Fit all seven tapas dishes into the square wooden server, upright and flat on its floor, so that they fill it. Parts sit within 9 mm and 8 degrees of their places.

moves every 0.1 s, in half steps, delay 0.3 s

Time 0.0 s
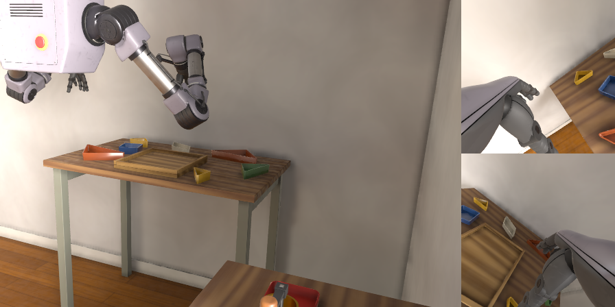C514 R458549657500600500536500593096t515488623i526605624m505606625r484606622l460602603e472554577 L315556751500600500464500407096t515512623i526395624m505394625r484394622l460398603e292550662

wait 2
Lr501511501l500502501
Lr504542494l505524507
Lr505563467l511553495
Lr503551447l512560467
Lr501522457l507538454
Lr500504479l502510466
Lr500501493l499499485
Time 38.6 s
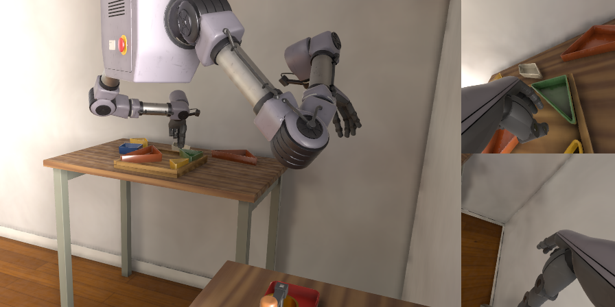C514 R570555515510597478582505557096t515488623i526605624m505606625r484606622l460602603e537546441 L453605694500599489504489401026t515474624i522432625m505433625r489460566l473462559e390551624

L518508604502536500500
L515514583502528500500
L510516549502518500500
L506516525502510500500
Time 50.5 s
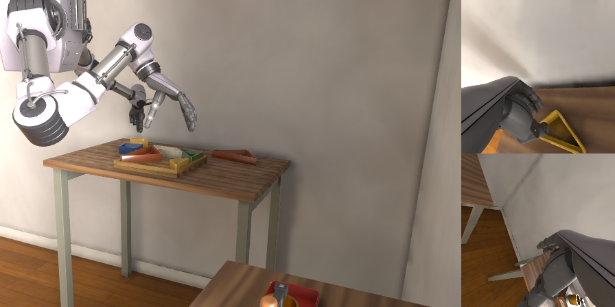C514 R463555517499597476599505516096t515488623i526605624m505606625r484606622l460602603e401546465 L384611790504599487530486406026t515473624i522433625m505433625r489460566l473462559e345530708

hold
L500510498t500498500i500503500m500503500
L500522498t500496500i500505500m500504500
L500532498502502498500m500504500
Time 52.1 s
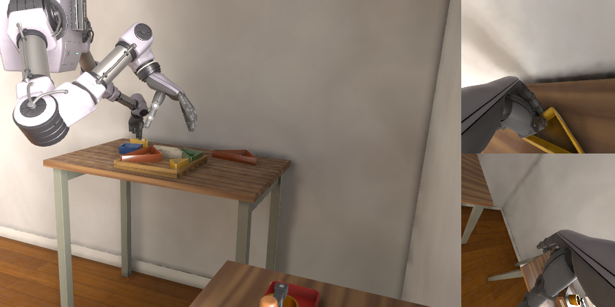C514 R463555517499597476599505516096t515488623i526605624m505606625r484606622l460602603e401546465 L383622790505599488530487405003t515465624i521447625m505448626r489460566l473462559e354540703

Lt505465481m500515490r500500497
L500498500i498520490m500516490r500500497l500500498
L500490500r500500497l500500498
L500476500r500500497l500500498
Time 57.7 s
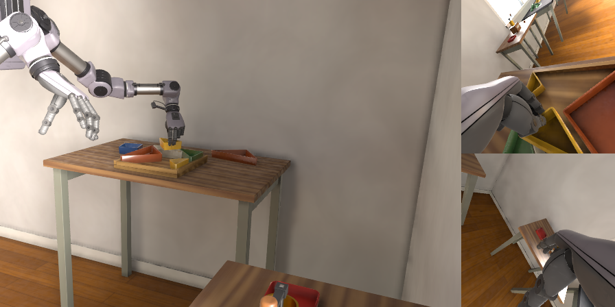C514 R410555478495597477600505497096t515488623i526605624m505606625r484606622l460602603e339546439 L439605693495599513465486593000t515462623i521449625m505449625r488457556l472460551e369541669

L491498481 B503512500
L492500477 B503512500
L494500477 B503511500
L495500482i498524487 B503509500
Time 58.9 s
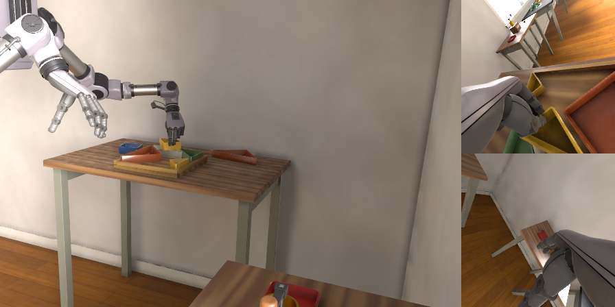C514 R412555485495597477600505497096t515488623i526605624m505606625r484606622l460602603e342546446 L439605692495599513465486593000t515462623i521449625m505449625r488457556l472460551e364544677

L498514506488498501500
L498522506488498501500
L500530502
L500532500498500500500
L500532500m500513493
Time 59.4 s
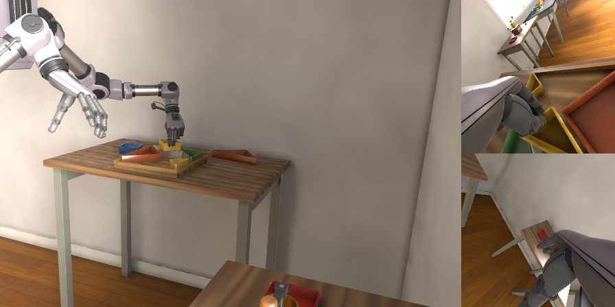C514 R412555485495597477600505497096t515488623i526605624m505606625r484606622l460602603e342546446 L439607693494600508464491593000t515462623i521449625m505449625r488457556l472460551e366544677

L500528502
L500526502
L500520502
L500514500
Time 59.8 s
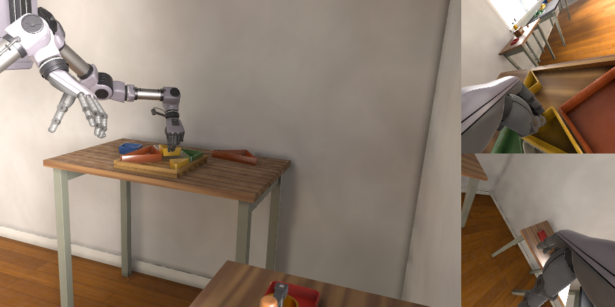C514 R412555485495597477600505497096t515488623i526605624m505606625r484606622l460602603e342546446 L439613693494600505464493593000t515462623i521449625m505449625r488457556l472460551e370544674

L502510500
Li498525486
L500502500
Lt507467483
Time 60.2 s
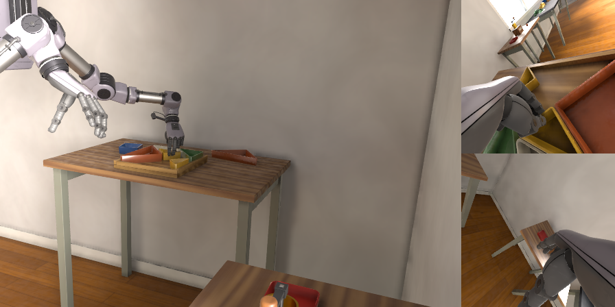C514 R412555485495597477600505497096t515488623i526605624m505606625r484606622l460602603e342546446 L439617693494600506464493593000t515462623i521449625m505449625r488457556l472460551e372544672

hold
hold
L500502500t503482493i499513494m500506497
L500504500t499500500i500500501m500499500
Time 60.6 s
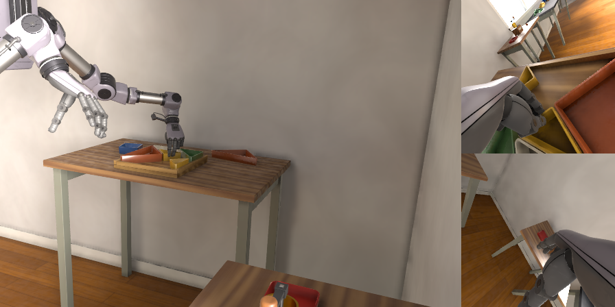C514 R412555485495597477600505497096t515488623i526605624m505606625r484606622l460602603e342546446 L439618693494600506464493593000t515462624i521449625m505449625r488457556l472460551e372544672

L500502500i500499500
Lt500500499m500499500
L500498498t500500499i500497500m500499500
L500496498t500500499i500497499m500498500
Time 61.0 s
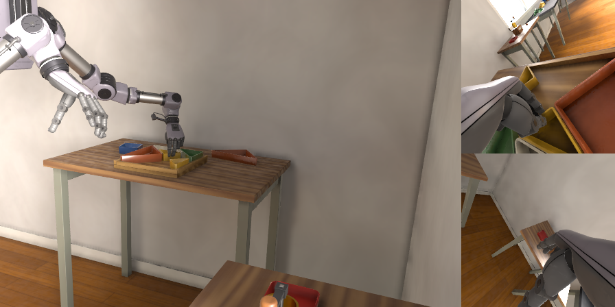C514 R412555485495597477600505497096t515488623i526605624m505606625r484606622l460602603e342546446 L439618693494600506464493593001t515464624i521448626m505448625r488457556l472460551e373544672

L500488500t500502499i501492499m500495500
L498480502t500507500i501486498m500490500r500502504l500502504
L494464506t500510501i501485499m500488500r500501505l501503506
L485454509500504500500i501490500m500490500r500501505
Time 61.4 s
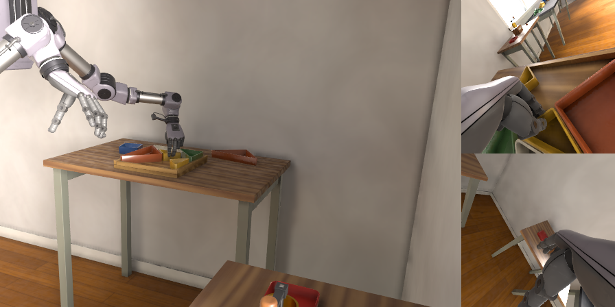C514 R412555485495597477600505497096t515488623i526605624m505606625r484606622l460602603e342546446 L439617693494600506464493593004t515466623i521447626m505447625r488457556l472460551e372544672

L468452520502508500500t500503501i500496501r500501506l500501504
L449462532504514500500t500499500i500500501l500500503
L424478548506518502500
L407492559508524501500t500499500r500500502
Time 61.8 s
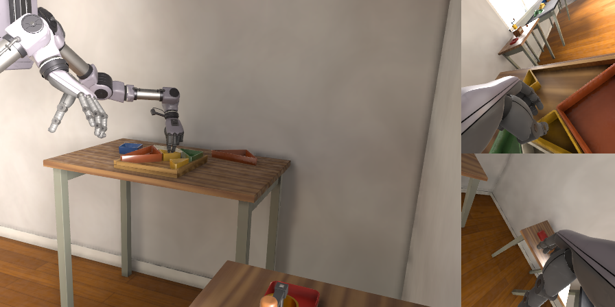C514 R412555485495597477600505497096t515488623i526605624m505606625r484606622l460602603e342546446 L437610695495600506466492594027t515475624i522432624m505434625r488459561l473463557e364543678

L394498566508526501500r500500501
L392500568508528501500
L392500570508528501500
L392502570508528501500
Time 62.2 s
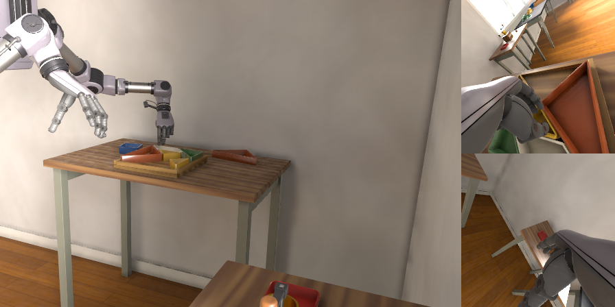C514 R412555485495597477600505497096t515488623i526605624m505606625r484606622l460602603e342546446 L421606705496599513479487597026t515474624i522433625m505433625r489460566l473462559e349536690

L394506566508526499500
L403514560508524499500
L418522552506520498500
L439528539504514500500
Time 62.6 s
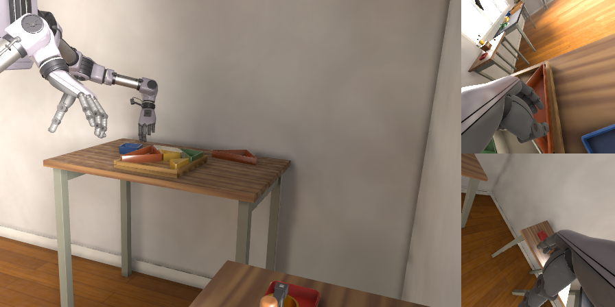C514 R412555485495597477600505497096t515488623i526605624m505606625r484606622l460602603e342546446 L399606720499598519499481598026t515474624i522433625m505433625r489460566l473462559e337521700

L460524525504510500500
L479518510
L492508503
hold
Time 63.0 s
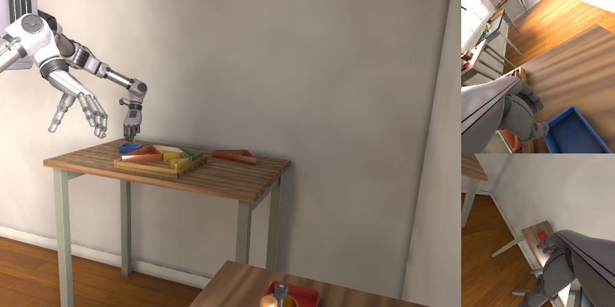C514 R412555485495597477600505497096t515488623i526605624m505606625r484606622l460602603e342546446 L383610730503597523511477597026t515474624i522433625m505433625r489460566l473462559e333516702

hold
hold
L500510502t500498500i500502500m500501500
L502522502500502500500t500495500i500505500m500504500
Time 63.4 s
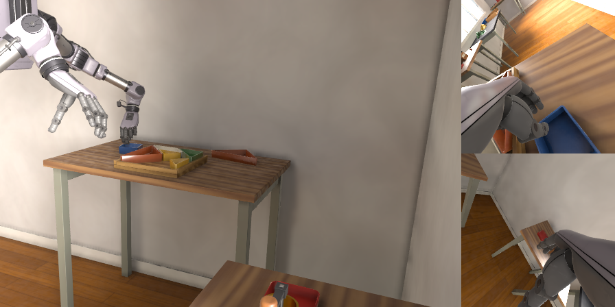C514 R412555485495597477600505497096t515488623i526605624m505606625r484606622l460602603e342546446 L382612731503597524512476596026t515474624i522433625m505433625r489460566l473462559e333517701

L502532500
L500534500t500495500i500505500m500504500
L500532500t500496500i500505500m500504500
L500526500502500500500t500496500i500505500m500504500
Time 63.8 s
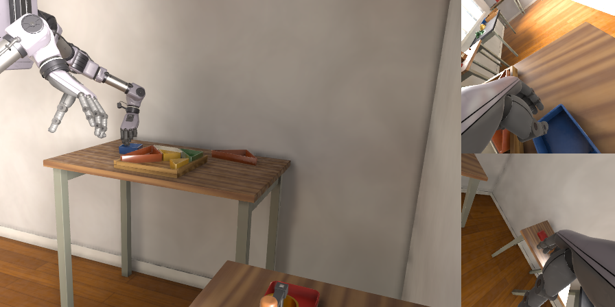C514 R412555485495597477600505497096t515488623i526605624m505606625r484606622l460602603e342546446 L382616731503597524513476596019t515470624i522437625m505436625r489460566l473462559e334523699

L500518500t500496500i499505500m500504500
L500510500t500496500i499505500m500504500
L500504502t500496500i499506500m500504500
L500502502t500495500i500503500m500505500
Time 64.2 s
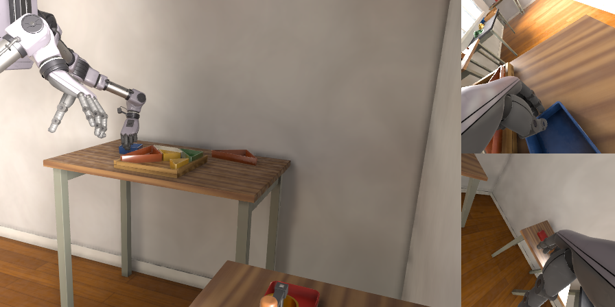C514 R412555485495597477600505497096t515488623i526605624m505606625r484606622l460602603e342546446 L382621731503597524513476596009t515465624i521442625m505441625r489460566l473462559e335530696

Lt500497500i500500499m500505500
Lt500500499m500505500
Lt501491497i499507498m500502498
Lt503476490i499514495m500508494r500500497l500500498
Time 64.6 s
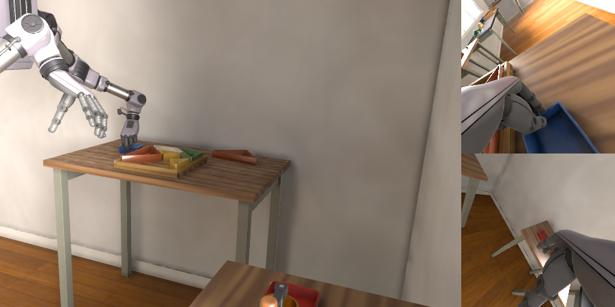C514 R412555485495597477600505497096t515488623i526605624m505606625r484606622l460602603e342546446 L382622731503597524513475596002t515463625i521445626m505446625r489460566l473462559e336530695

Lt505463482i498520492m500514491
Lt506462479i498521490m500515491r500500497l500500497
Lr500500497
L500492500l500500498
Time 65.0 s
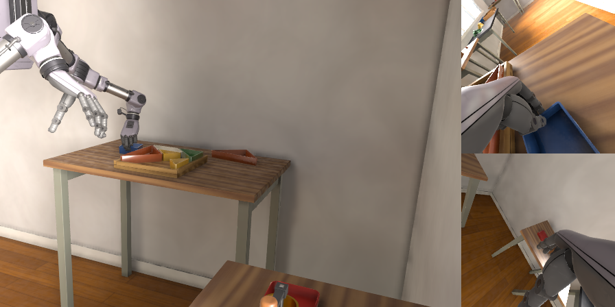C514 R412555485495597477600505497096t515488623i526605624m505606625r484606622l460602603e342546446 L382622731503597524513476596000t515461624i521447625m505447624r489460564l473462558e336530695

L500480500r500500497l500500498
L502458500r500500497l500500498
L504440498500504500500
L511428489500516500500r500499497l500499498
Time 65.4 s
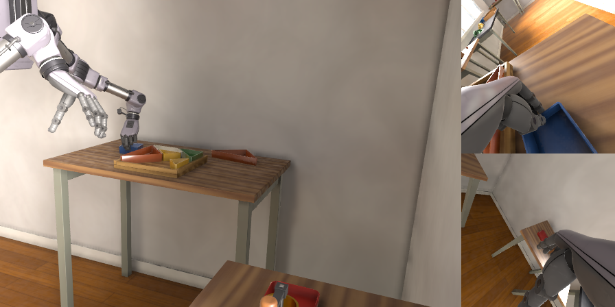C514 R412555485495597477600505497096t515488623i526605624m505606625r484606622l460602603e342546446 L382620731503597524513476596000t515460624i521447626m505447624r489460561l473462555e335529696

L518430477500530500500
L529444458500548500500
L537464445498562500500i498522489r500499499l500499498
L541484435498574500500
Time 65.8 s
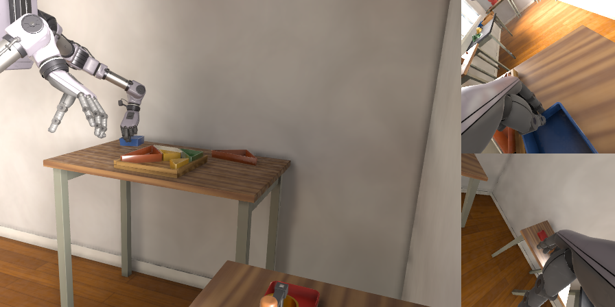C514 R412555485495597477600505497096t515488623i526605624m505606625r484606622l460602603e342546446 L384607729505597524523475594000t515460624i521447626m505447624r488459557l473462553e334511703

L543494437500576500500
L541500445500566500500
L533504459500550500500
L520510474500532500500
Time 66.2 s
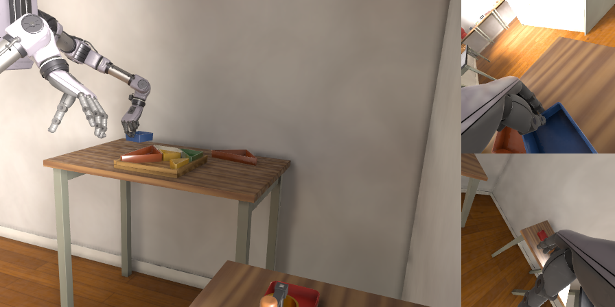C514 R412555485495597476600505497096t515488623i526605624m505606625r484606622l460602603e342546446 L392603716516597518565476572000t515461624i521447626m505447624r488458556l472461551e335514702

L509510487502516500500
L504506496
L502502500
L500500500500500498500
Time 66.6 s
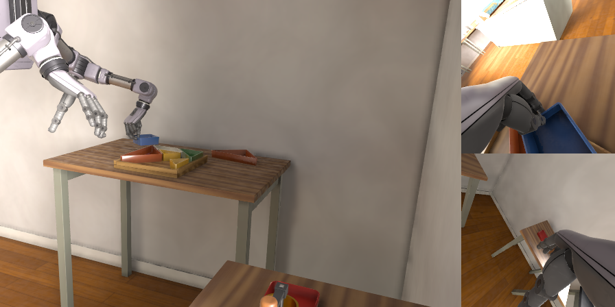C514 R412555485495597476600505497096t515488623i526605624m505606625r484606622l460602603e342546446 L397604710520597513582476553000t515461624i521447626m505447624r488458556l472461551e335527697

L500500500m500514493r500499500l500499500
hold
B501499499
B505496489
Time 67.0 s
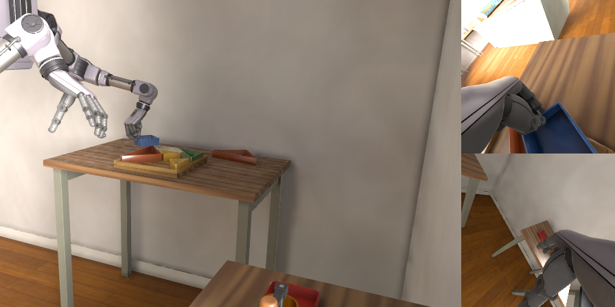C514 R412555485495597477600505497096t515488623i526605624m505606625r484606622l460602603e342546446 L397604710520597513582476552000t515460624i521447626m505447624r488458556l472460551e335528697

B512490472
B520483453
B524479444
B524479443
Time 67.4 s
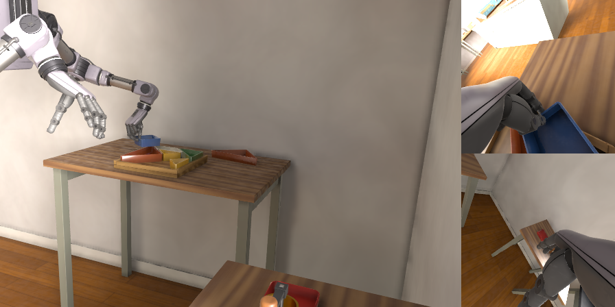C514 R411555481494597477600505493096t515488623i526605624m505606625r484606622l460602603e340546443 L403604706521597513583476549000t515461624i521447626m505447624r488457556l472460551e342528694

B520483453
B513490471
hold
Lt507464480i498523488m500514492
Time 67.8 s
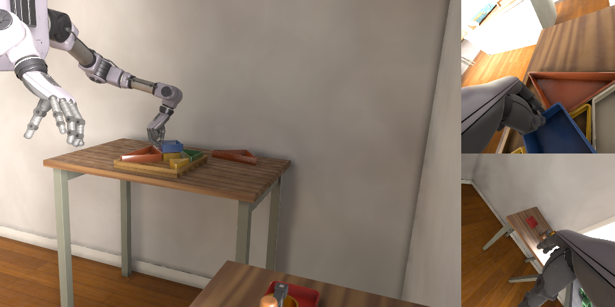C514 R406555457491597478597504478096t515488623i526605624m505606625r484606622l460602603e329546433 L433605681522597509590476536000t515461624i521447626m505447624r488457556l472460551e370528680

hold
hold
hold
hold
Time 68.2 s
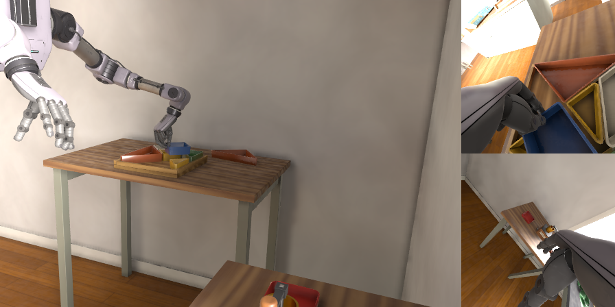C514 R405555456490597478597505476096t515488623i526605624m505606625r484606622l460602603e328546432 L436604679522597509591476534000t515461624i521447626m505447624r488457556l472460551e373528678

hold
L500506500500498498500
L500514500502496498500
L500524500502496498500
L500530498
